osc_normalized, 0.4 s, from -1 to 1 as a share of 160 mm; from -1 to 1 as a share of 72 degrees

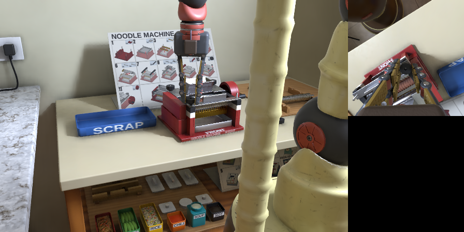R 452 101 134, -1 0 -100, 44 90 -1, 26. Camera -359 430 432, 87 -30 -38, -32 -95 0

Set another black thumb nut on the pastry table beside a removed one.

[-0.005, -0.003, 0.003, -0.004, -0.001, -0.133, 0.38]
